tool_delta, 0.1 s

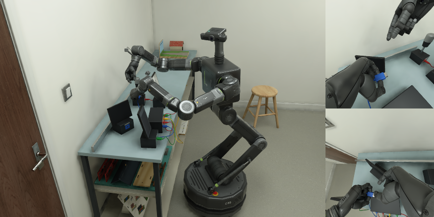R -244 739 1797, 25 57 -78, -76 61 21, 11, tips 15 28 124, 15 65 125, 6 43 74, -10 40 66, -21 39 59. L -201 845 1718, 15 89 44, 97 -5 -24, 6, tips 17 -32 106, 18 -61 108, 6 -45 62, -10 -43 55, -22 -42 50. Base. Camera 1078, -2 47 88, 100 5 0

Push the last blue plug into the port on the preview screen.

R522513510496501497501t500500500i500500500m500500500r500500500l500500500 L505499500502506482494t501490494i502513493m500500500r500499499l501501500 B500500500
